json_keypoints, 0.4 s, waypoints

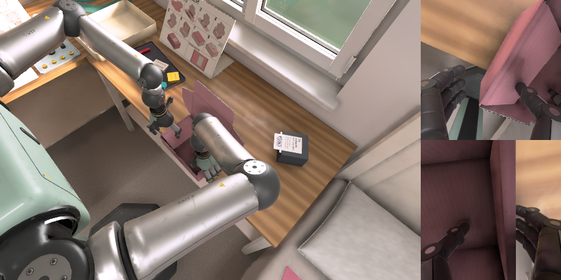R 484 -106 802, 3 -5 -100, -6 -100 5, 69, tips 0 -43 145, 23 43 147, 0 44 147, -23 43 147. L 467 109 852, 6 -3 -100, 38 -93 5, 79, tips 0 49 145, 23 -48 147, 0 -48 147, -23 -48 146. Base. Camera 227 -364 1696, 36 33 -87, 72 -69 3
{"right": {"points": [479.7, -99.9, 922.0, 486.6, -61.4, 800.1, 481.2, -149.9, 804.2], "thumb": [0.0, -42.9, 144.9], "index": [23.0, 43.1, 146.9], "middle": [0.0, 43.5, 146.6], "ring": [-23.0, 43.4, 146.6]}, "left": {"points": [460.0, 113.2, 972.0, 485.5, 63.3, 854.9, 448.3, 154.9, 849.6], "thumb": [0.0, 48.6, 144.6], "index": [23.0, -47.9, 146.9], "middle": [0.0, -48.1, 146.5], "ring": [-23.0, -48.2, 146.5]}, "base": [0.0, 0.0, 0.000]}

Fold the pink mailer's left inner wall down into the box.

{"right": {"points": [479.6, -95.1, 906.5, 486.9, -56.8, 782.1, 479.7, -157.9, 792.2], "thumb": [0.0, -55.9, 145.8], "index": [23.0, 43.8, 146.9], "middle": [0.0, 43.8, 146.6], "ring": [-23.0, 43.7, 146.6]}, "left": {"points": [475.4, 107.9, 946.3, 487.8, 60.5, 825.8, 476.3, 160.2, 827.2], "thumb": [0.0, 49.2, 144.8], "middle": [0.0, -48.6, 146.5], "ring": [-23.0, -47.9, 146.5]}, "base": [0.0, -0.1, 0.000]}
